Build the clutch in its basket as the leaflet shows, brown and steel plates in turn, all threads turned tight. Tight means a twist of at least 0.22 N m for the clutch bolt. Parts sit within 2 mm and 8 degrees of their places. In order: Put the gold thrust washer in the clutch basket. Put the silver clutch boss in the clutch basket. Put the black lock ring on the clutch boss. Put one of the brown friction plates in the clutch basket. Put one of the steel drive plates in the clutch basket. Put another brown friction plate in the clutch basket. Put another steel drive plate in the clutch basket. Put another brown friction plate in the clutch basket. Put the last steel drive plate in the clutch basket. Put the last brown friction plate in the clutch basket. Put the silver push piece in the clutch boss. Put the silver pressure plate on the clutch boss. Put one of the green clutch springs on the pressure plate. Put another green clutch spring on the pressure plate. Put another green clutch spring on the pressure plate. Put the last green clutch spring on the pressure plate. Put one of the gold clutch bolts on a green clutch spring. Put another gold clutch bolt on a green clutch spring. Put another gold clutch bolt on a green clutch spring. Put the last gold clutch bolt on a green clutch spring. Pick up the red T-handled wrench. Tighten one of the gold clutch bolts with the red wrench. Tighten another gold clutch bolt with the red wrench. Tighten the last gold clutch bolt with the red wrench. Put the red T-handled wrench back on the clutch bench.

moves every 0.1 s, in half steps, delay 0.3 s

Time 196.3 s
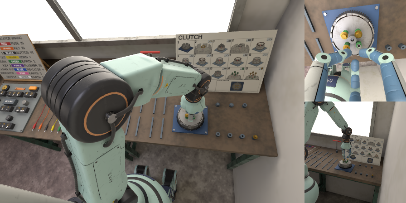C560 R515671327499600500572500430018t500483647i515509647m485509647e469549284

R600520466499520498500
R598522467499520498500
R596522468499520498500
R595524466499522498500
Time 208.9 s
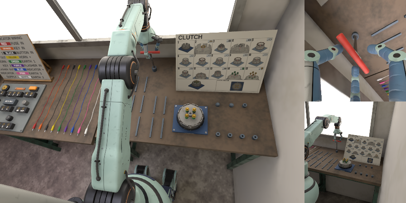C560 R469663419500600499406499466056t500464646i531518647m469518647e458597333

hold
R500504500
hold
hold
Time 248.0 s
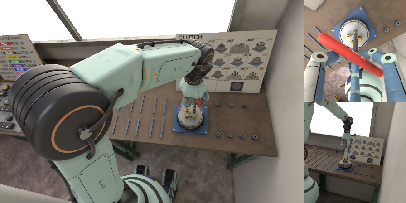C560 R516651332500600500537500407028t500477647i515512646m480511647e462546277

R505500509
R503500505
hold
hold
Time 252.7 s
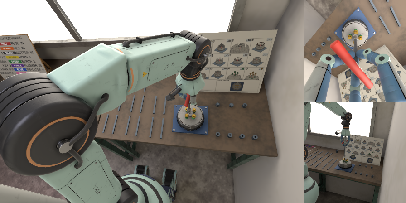C560 R512642331500600500473500596005t500491646i510505646m491505646e458544273

R494508497500422500500
R496508497500438500500
R498510496499456498500
R499510498499470498500
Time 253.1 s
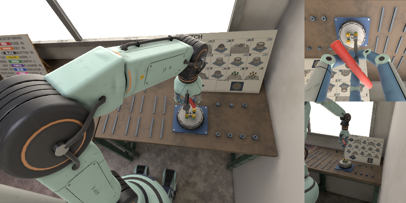C560 R510644330500600500422500562005t500491646i510505646m490505647e457543272

R499506498500484500500
hold
R500500500
hold
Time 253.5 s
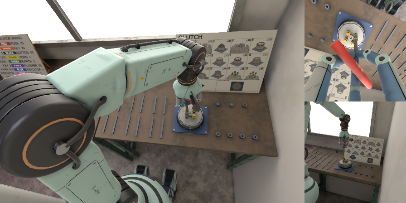C560 R510646329500600499404501529005t500491646i510505646m490505647e457543272

hold
R501502502500498500500
R501506502500494500500
R501512502
R500514500500502500500
R500510500500514500500
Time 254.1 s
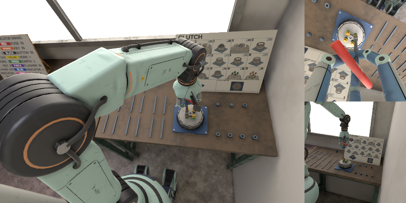C560 R510647329500600499404500527005t500491646i510505646m490505647e458543273

R500506500500532500500
R499502498500566500500
R499500498500596500500
R499500498500610500500
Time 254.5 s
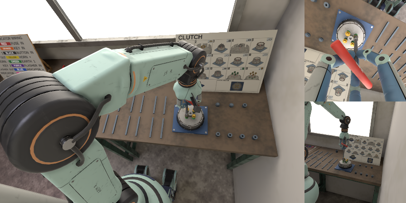C560 R510649329500600499404500527005t500491646i510505646m490505647e458544274

R499500498500612500500
R497500499500612500500
R498500501500614500500
R498500501500614500500
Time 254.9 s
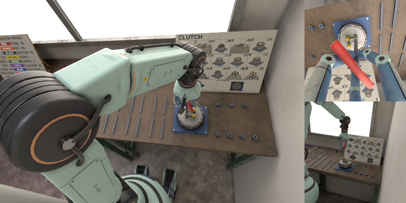C560 R510650329500600499441501581005t500491646i510505646m491505647e458544274

R500500500502614499500
R500500500502612499500
R498500501501614502500
R498500501501614502500
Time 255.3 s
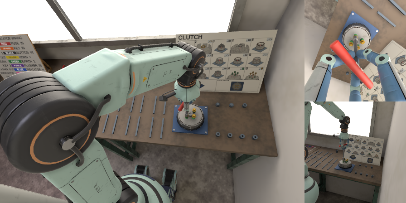C560 R509650329500600499522501598005t500491646i510505646m491505647e458544274

R500500500500612500500
R500500500500612500500
R501500502500612500500
R501500502500614500500
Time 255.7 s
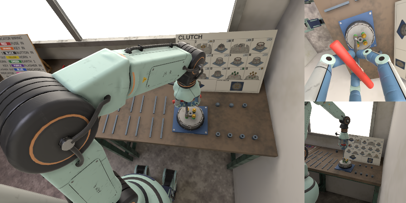C560 R509650329500600500587501549005t500491646i510505646m491505647e458544273

R501500502500614500500
R500500500500612500500
R500500500500614500500
R500500500500614500500
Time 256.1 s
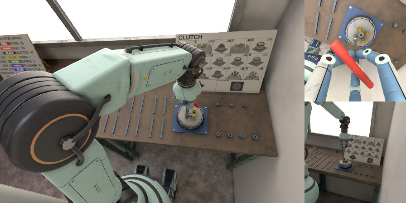C560 R509650329500600499597500477005t500491646i510505646m491505647e458544274

R501500502500612500500
R501500502500612500500
R502500499500610500500
R502500499500590500500
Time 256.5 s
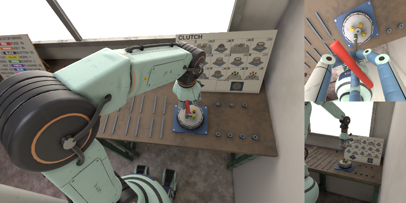C560 R509650329499600499547500412005t500491646i510505646m491505647e459544274

R500498500500566500500
R500488500499534498500
R500478500499508498500
R500482500500484500500
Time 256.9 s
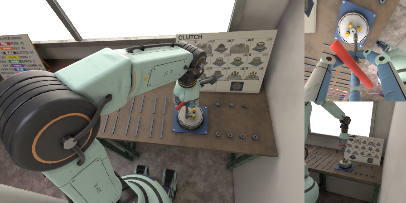C560 R510650329499600499468499405004t500491646i510505646m491505647e459544274

R499494498500464500500
R500500500500432500500
R498500501500404500500
R498500501500392500500
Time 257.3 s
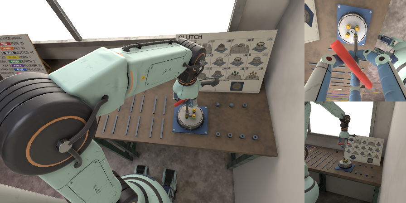C560 R510647329500600499453499412005t500491646i510505646m491505647e458543273

R498500501500390500500
R499500498500390500500
R499500498500390500500
R499498498500388500500m515492490
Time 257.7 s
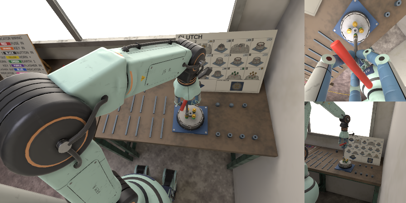C560 R509647330500600499515499401005t500491646i510505646m491505647e458543273

R500498500500388500500
R500498500500388500500
R500500500500390500500
R499500498498390501500
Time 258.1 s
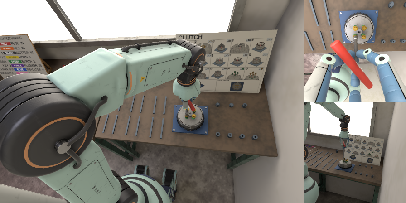C560 R509647329500600500583500444005t500491646i510505646m491505647e457543273

R499500498498390501500
R500498500500388500500
R502498499500388500500
R502498499500388500500
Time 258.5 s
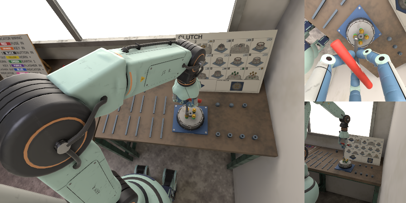C560 R509647329500600499597500524004t500491646i510505646m491505646e457543273

R500500500500390500500
R500500500500388500500
R502500499500388500500
R502498499500388500500
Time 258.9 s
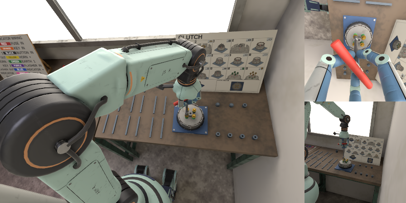C560 R509647329500600499547501588004t500491646i510505646m491505646e457543273

R500498500500388500500
R500500500500390500500
R500500500499388498500t500509495i487494492m514493491
R501498502499388498500
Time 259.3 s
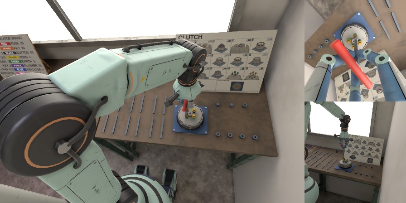C560 R509647329499600500466500594004t500491646i510505646m491505646e458543273

R501498502500392500500
R500500500500412500500
R500500500500438500500
R500498500500466500500
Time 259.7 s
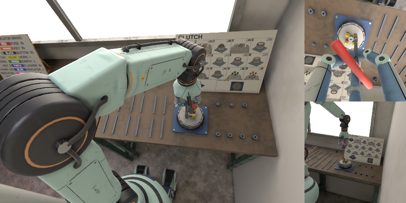C560 R510647329500600499408500538004t500491646i510505646m491505646e458543273

hold
hold
R500500500500500500500
hold
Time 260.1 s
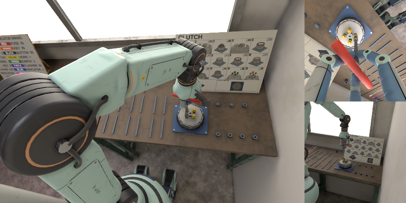C560 R510647329500600499401500490004t500491646i510506646m491505646e458543273

hold
R500502500
R500504500
R500510500
R500512500500502500500
R500510500500514500500
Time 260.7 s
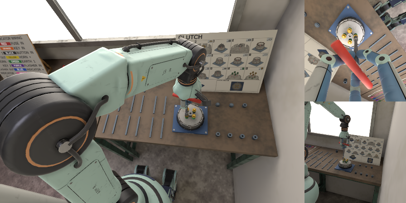C560 R510647329500600499401500489004t500491646i510506646m491505646e458543273

R500506500500532500500
R500502500500564500500
R500500500500594500500
R499500498500608500500
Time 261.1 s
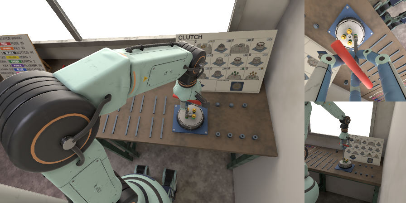C560 R510650329500600499400500493004t500491646i510506646m491505646e459544274

R499500498500612500500
R499500498502612499500
R500500500500612500500
R500500500500614500500
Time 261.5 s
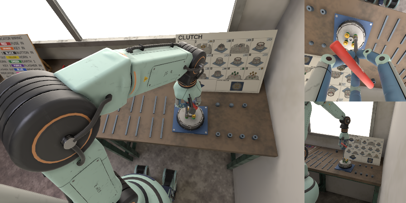C560 R510650329500600499415500553004t500491646i510506646m491505646e459544274

R500500500500612500500
R497500499500612500500
R497500499500612500500
R498500501500612500500
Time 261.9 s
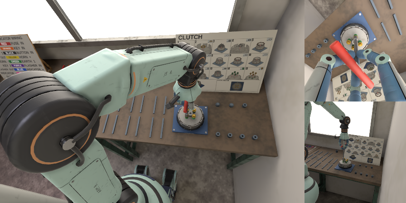C560 R510650329500600499483501599004t500491646i510506646m491505646e458544274

R498500501500612500500
R498500501502614499500
R500500500502612499500
R500500500501612502500
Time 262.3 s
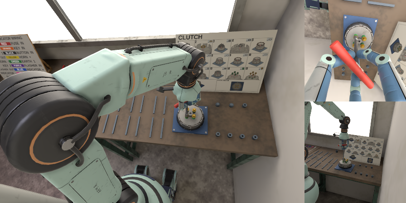C560 R509650329500600499561501579004t500491646i510506646m491505646e458544274

R501500502501612502500
R501500502500612500500
R499500503500612500500
R498500501500612500500
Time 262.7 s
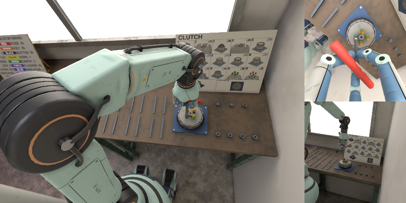C560 R509650329500600500600500507004t500491646i510506646m491506646e458544274

R500500500500612500500
R503500501500612500500
R503500501500612500500
R501500502500612500500
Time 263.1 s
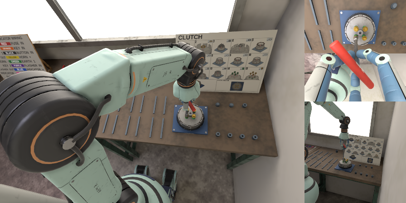C560 R509650329500600500572500430004t500491646i510506646m491506646e458544274

R500500500500608500500
R500500500500588500500
R500498500500566500500
R500488500500536500500
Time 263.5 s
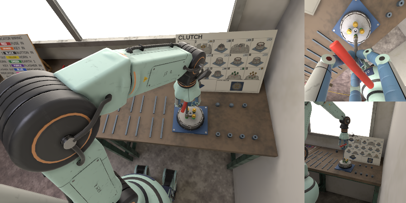C560 R509650330500600500506500400004t500491646i510506646m491506646e459544274

R500478500500508500500
R500482500500484500500
R500494500500464500500
R500502500500432500500t500508496i486494492
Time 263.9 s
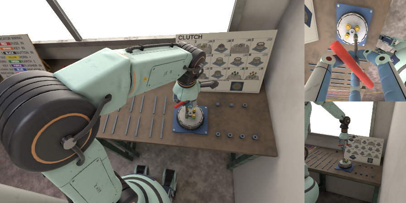C560 R509650330500600500450499414005t500491646i510506646m491506646e458544274

R500502500500404500500
R497500499500392500500
R497498499500388500500
R499498498500388500500
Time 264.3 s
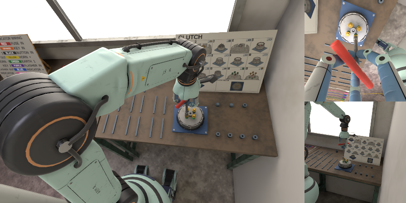C560 R509647330500600500474500403004t500491646i510506646m491505646e458543273

R499500498500390500500
R499500498500388500500
R500498500500388500500
R500498500500390500500
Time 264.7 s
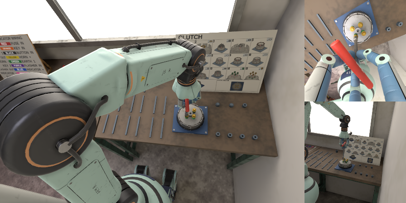C560 R509647330500600500553500415005t500491646i510506646m491505646e458543273

R499500498500388500500
R501500497500388500500
R502498499500388500500
R502498499500390500500
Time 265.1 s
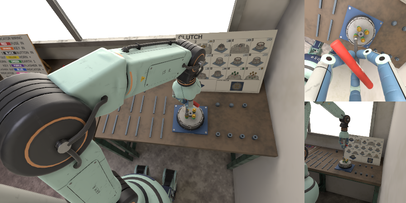C560 R509647329500600499598500483005t500491646i510506646m491505646e457543273

R500500500500388500500
R500500500500390500500
R502498499500390500500
R502498499500388500500
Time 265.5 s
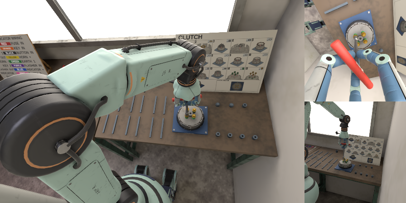C560 R509647329500600500585500553005t500491646i510506646m491505646e457543273

R502500499499388498500
R501500502499388498500
R501498502500388500500
R500498500500388500500
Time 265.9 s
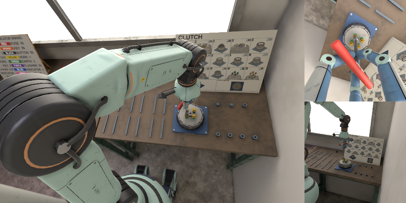C560 R509647329499600500518500598005t500491646i510506646m491505646e458543273

R500500500500388500500
R501500502500390500500
R501498502500392500500
R500498500499412498500
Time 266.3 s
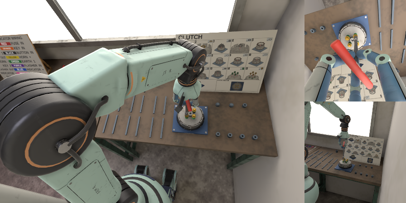C560 R510647329500600500431500572005t500491646i510506646m491505646e458543273

R500500500499436498500
R498500501500466500500
hold
R500498500500498500500
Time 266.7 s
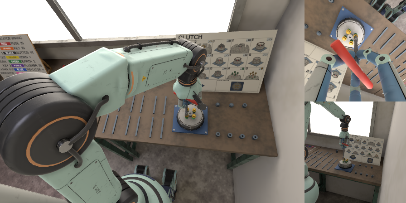C560 R510647329500600499400500505005t500491646i510506646m491505646e458543273

hold
hold
R502502499
R502504499500502500500
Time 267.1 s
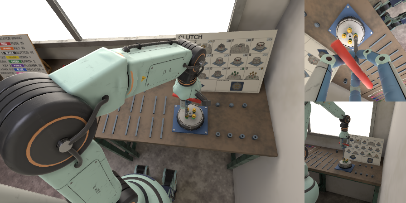C560 R510647329500600499401500489005t500491646i510506646m491505646e458543273

R502510499
R500512500500502500500
R500510500500514500500
R500504500500532500500
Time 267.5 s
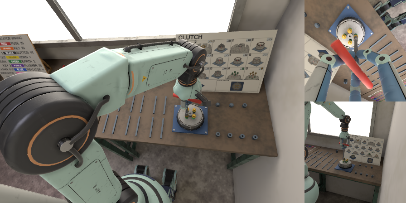C560 R510648329500600499401500490005t500491646i510506646m491505646e458544273

R499502498500566500500
R499500498500594500500
R499500498500608500500
R497500499500612500500
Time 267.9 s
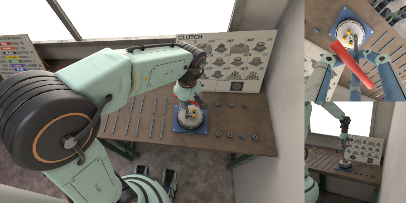C560 R510650329500600499400500508005t500491646i510506646m491505646e459544274

R497500499500612500500
R498500501500612500500
R500500500500612500500
R500500500500612500500
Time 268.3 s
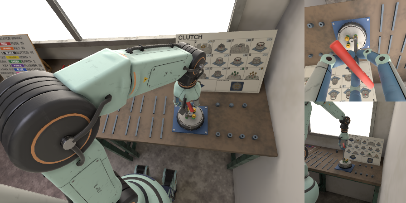C560 R509650329500600499436501577005t500491646i510506646m491505646e458544274

R498500501502612499500
R498500501502610499500
R498500501500612500500
R498500501501612502500
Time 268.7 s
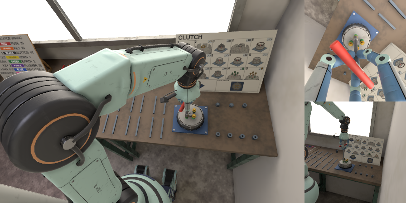C560 R509650329500600499515501599005t500491646i510506646m491505646e458544274

R498500501501612502500
R500500500500612500500
R500500500500612500500
R501500502500610500500
